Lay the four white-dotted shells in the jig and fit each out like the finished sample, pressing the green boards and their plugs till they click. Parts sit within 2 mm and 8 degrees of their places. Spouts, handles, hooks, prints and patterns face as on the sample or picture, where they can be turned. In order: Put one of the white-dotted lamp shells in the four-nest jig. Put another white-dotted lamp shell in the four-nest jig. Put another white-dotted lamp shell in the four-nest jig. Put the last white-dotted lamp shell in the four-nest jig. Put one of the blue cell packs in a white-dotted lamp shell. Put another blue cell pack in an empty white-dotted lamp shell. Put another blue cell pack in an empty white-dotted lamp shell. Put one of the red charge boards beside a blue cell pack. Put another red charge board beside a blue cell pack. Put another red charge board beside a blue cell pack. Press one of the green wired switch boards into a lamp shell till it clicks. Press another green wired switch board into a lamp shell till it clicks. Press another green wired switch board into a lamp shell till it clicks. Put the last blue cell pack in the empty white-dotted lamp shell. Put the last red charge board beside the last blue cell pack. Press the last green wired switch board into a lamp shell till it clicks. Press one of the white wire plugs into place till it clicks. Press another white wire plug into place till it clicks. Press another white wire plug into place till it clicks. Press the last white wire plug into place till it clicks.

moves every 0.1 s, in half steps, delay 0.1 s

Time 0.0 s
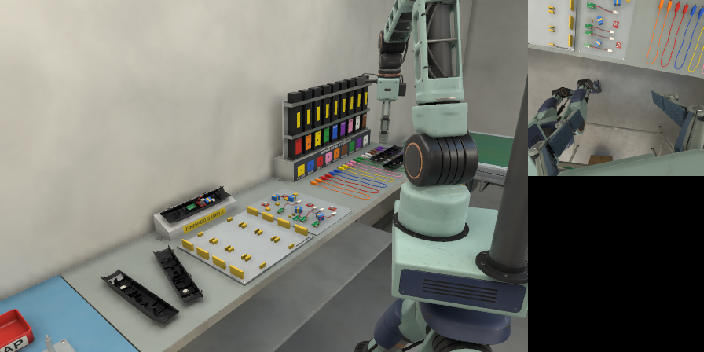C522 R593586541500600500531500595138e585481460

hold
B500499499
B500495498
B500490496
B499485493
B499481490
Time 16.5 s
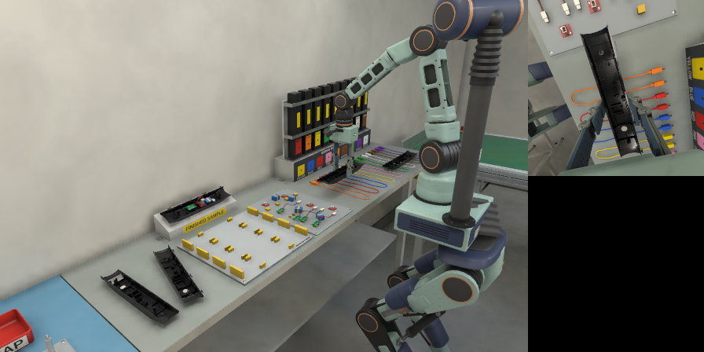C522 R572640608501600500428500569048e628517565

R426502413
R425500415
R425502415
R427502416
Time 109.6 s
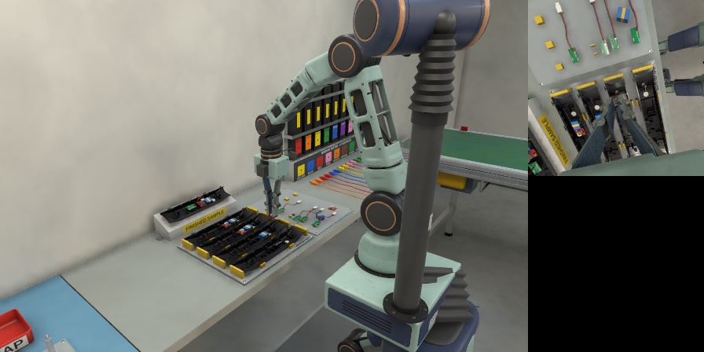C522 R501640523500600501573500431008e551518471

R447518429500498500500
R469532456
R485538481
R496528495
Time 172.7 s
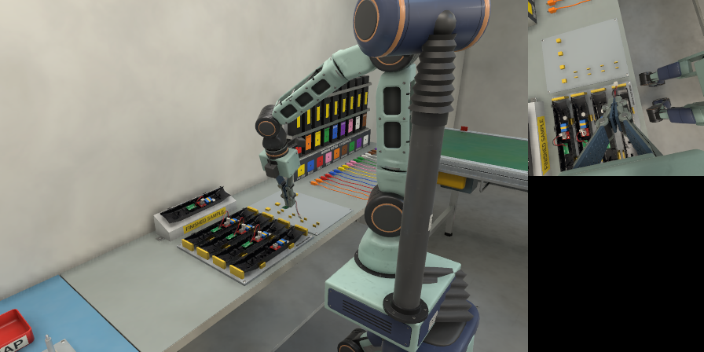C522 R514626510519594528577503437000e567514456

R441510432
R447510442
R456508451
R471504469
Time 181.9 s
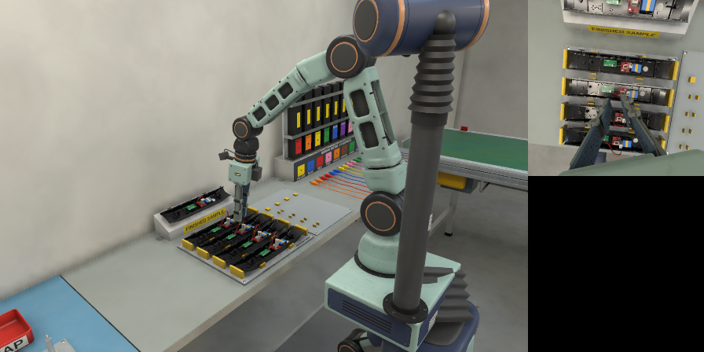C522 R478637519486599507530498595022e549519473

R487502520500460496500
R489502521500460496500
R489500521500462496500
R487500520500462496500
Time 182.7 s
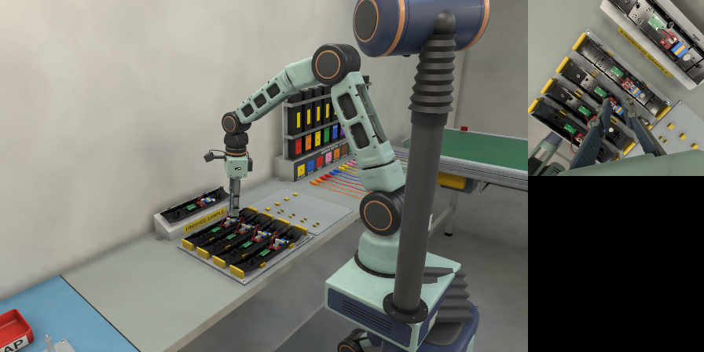C522 R473637528492600500472497596022e542525484

R489502521501462494500
R488502523503460495500
R487502520502460496500
R489504521500462496500
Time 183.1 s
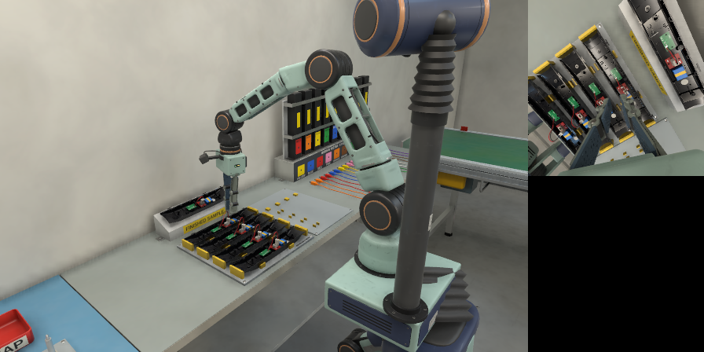C522 R470637533496600499444498583022e539529490

R489504521500462496500
R490504519502464496500
R494502511501478498500
hold
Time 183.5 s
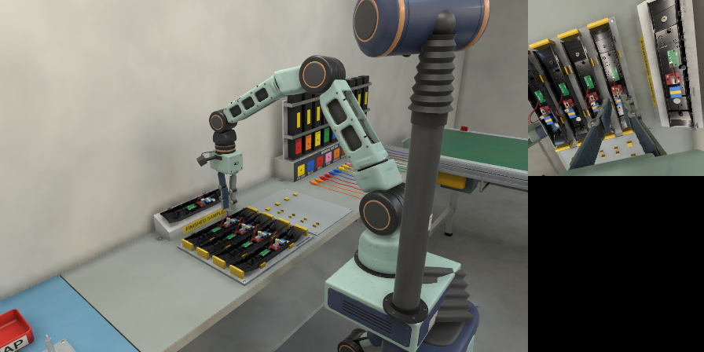C522 R468638536499600499426500567022e536532494

R500500500
hold
R499502502500500500500
R495508504501492498500
R494514508501484498500
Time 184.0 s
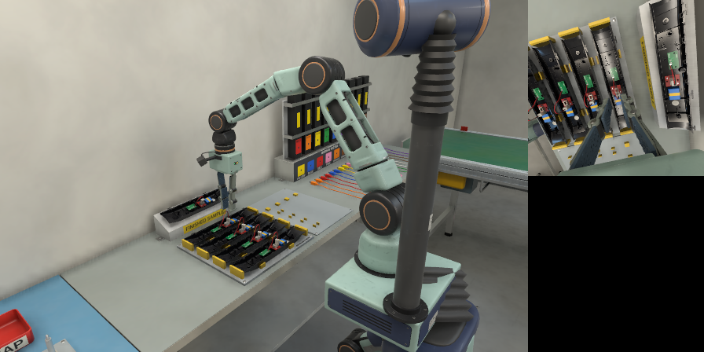C522 R467639537500600499424500565022e536533495

R496514507
R501510503500496500500
R500506500
hold
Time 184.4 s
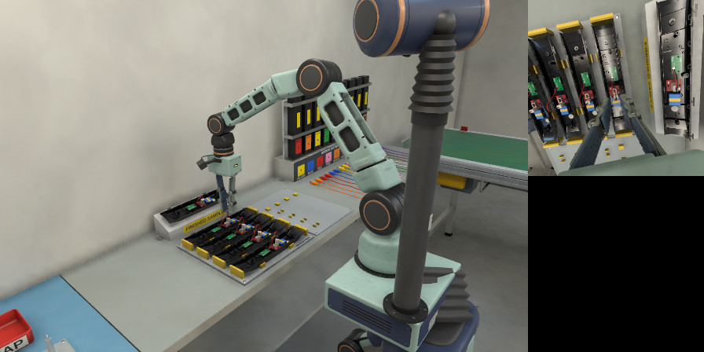C522 R467641538500600499421501561022e535534496

hold
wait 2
R500512500
R500524500
R500530500497502501500
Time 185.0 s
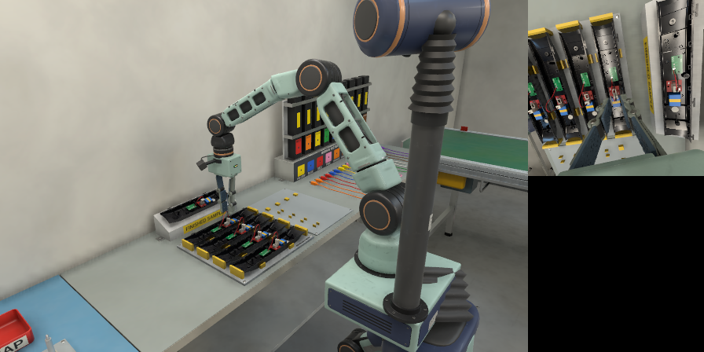C522 R467643538500600499421501561022e534535497

R500526500
R500520500500500500500
R500516500
R500508500
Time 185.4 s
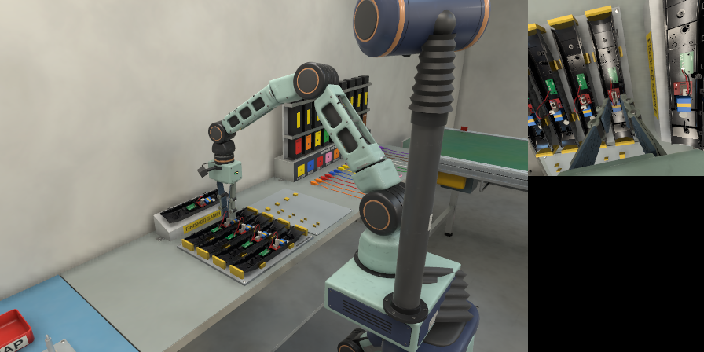C522 R467648538500600498421501562022e533536498

hold
hold
R500500500500500500478
hold
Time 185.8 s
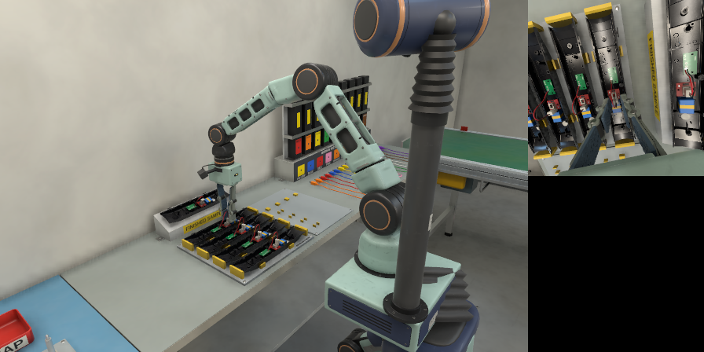C522 R467649538500600498421501562021e533536498

hold
hold
hold
hold
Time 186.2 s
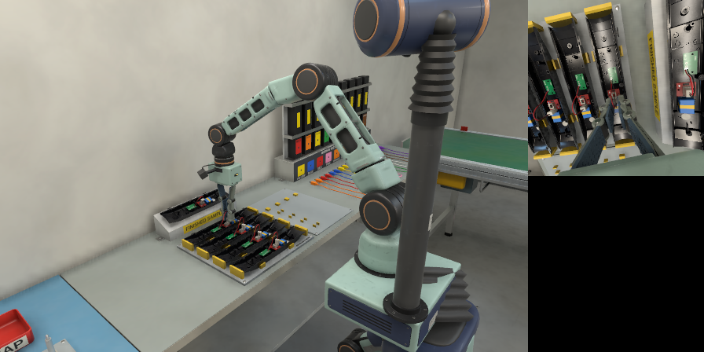C522 R467649538500600498421501562010e533536498

hold
hold
R498488499500502500500
R499478497500508500500
R499482497500520500500
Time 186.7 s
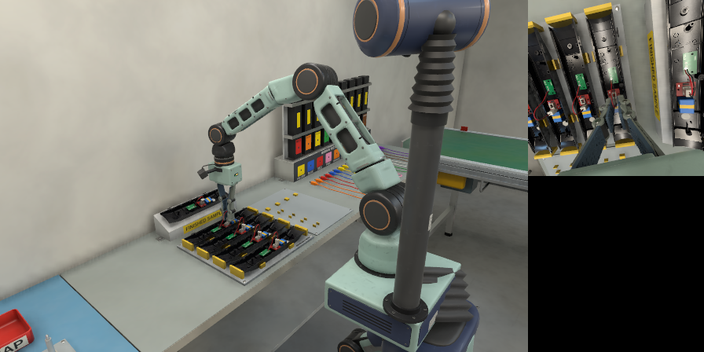C522 R467647538500600498422501563010e533536497

R498494495500532500500
R497500494501538498500
R497500494503540499500
R497500494503538499500
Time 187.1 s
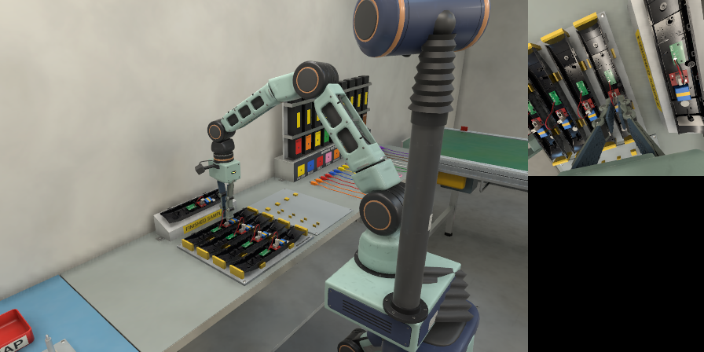C522 R466645536500600499443500582010e532535495

R497502494500538500500
R497502494500536500500
R498502495501536498500
R497500496501554498500
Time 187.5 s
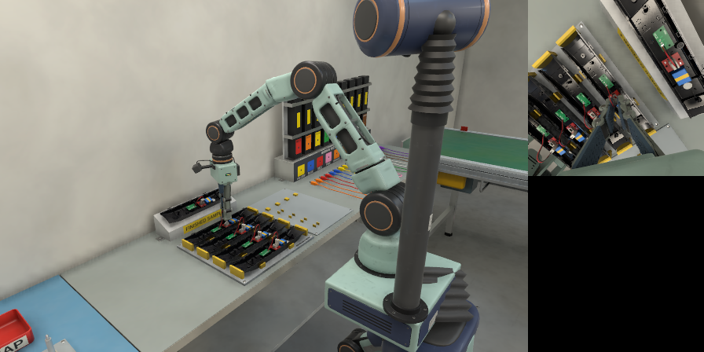C522 R466646535500600500464500593010e530534492

R500500500500576500500
R500500500500594500500
R500500500500602500500
R500500500500592500500
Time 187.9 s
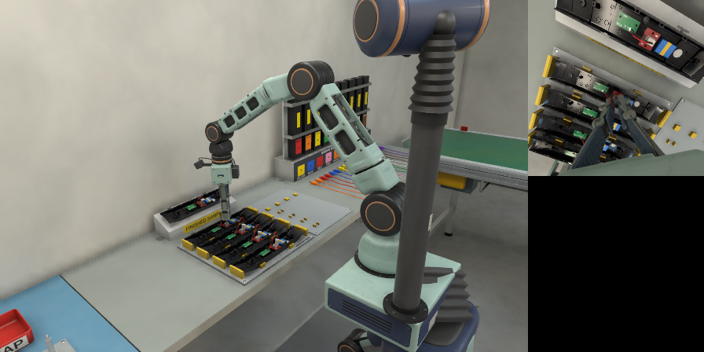C522 R465646535500600500532500595010e528534489

R500500500500578500500
R500500500500548500500
R500500500500524500500
R500500500500510500500
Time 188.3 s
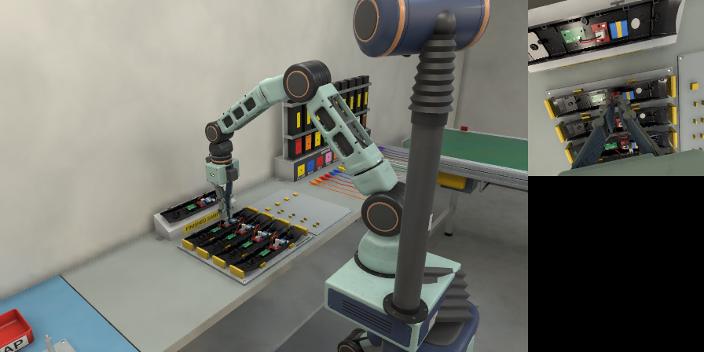C522 R466646535500600500565500576010e526534486

hold
hold
R500500500500500500500
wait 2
R500504500
R500508500497500501500
